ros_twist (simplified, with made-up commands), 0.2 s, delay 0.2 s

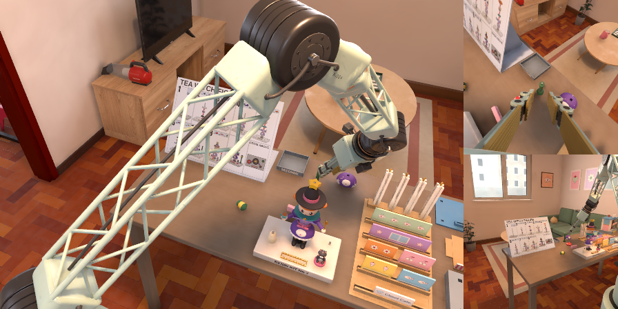R 824 -411 118, 38 32 -87, 65 -76 0, 38. Camera -125 -415 956, 70 27 -66, 38 -92 3

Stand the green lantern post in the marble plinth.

twist: {linear: {x: 0.051, y: 0.042, z: -0.113}, angular: {x: 0.00, y: 0.00, z: 0.00}}
gripper: {position: 0.038}
